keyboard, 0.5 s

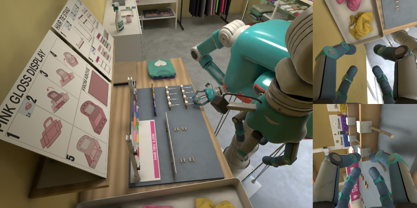R 219 793 789, -92 39 -7, 33 66 -67, 23, tips 0 -18 123, 19 0 123, 0 19 123, -18 0 123. L 179 309 176, 0 100 0, -57 0 82, 42, tips 0 28 123, 28 0 123, 0 -28 123, -28 0 123. Base. Camera 861, -2 72 69, 100 3 0

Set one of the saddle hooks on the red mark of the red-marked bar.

R> a12 f12 s2 k1 x9 thumb 0 5 -2 index -7 0 -2 middle 0 -7 -2 ring 6 0 -3 L> x1
